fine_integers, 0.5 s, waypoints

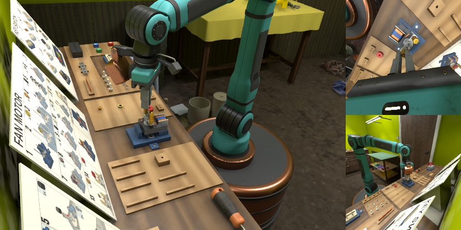R 599 109 102, 0 1 -100, 75 66 1, 11. Camera 965 728 565, -49 -66 -57, -82 56 7
59926,10909,10225,-12861,-28646,-108,1097

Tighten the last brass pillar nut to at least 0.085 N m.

59968,10871,10215,-26477,-16984,29,0
